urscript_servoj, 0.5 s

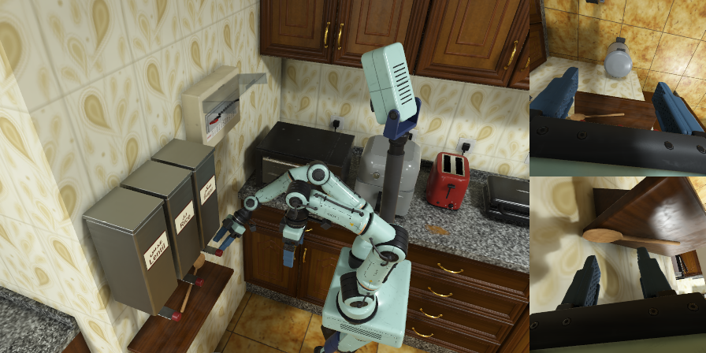R joints -16 43 4 83 20 19 -59, 559 88 973, 44 58 -68, -79 61 0, 48. L joints 18 -23 18 88 -13 108 -7, 181 281 1267, 0 0 -100, 0 100 0, 94. Torso joints 332. Camera -32 1081 2135, 30 -76 -58, -93 -37 1
servoj([-0.2807, 0.7586, 0.0682, 1.4559, 0.3440, 0.3288, -1.0220]) # right
rq_move(125) # right
servoj([0.3219, -0.4059, 0.3202, 1.5423, -0.2336, 1.8805, -0.1190]) # left
rq_move(0) # left
set_torso([0.332])

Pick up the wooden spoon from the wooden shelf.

servoj([-0.3338, 1.0953, 0.0981, 1.0381, 0.3225, 0.4021, -1.0263]) # right
servoj([0.3221, -0.4052, 0.3205, 1.5415, -0.2339, 1.8814, -0.1189]) # left
